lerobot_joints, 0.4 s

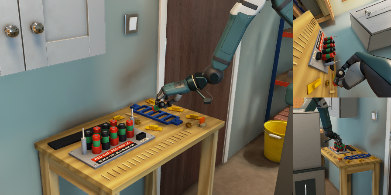R joints 55 39 122 -44 -32, 394 -482 121, 2 -58 -81, 83 -45 34, 11, tips 15 28 124, 15 63 125, 7 44 63. Torso joints 657. Base. Camera 1378 305 628, -70 -62 -35, -67 75 2
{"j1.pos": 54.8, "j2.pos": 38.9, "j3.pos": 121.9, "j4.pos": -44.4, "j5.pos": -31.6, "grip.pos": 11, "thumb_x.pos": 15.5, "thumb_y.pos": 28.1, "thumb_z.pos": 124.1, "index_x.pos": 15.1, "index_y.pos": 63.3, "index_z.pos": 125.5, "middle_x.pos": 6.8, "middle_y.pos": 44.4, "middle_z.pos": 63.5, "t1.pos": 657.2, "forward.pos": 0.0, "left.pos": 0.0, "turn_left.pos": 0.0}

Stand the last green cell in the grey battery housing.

{"j1.pos": 55.9, "j2.pos": 45.1, "j3.pos": 97.8, "j4.pos": -20.3, "j5.pos": -0.2, "grip.pos": 0, "thumb_x.pos": 16.4, "thumb_y.pos": 41.8, "thumb_z.pos": 120.3, "index_x.pos": 17.1, "index_y.pos": 49.0, "index_z.pos": 121.2, "middle_x.pos": 6.0, "middle_y.pos": 45.2, "middle_z.pos": 62.2, "t1.pos": 657.2, "forward.pos": 0.0, "left.pos": 0.0, "turn_left.pos": 0.0}
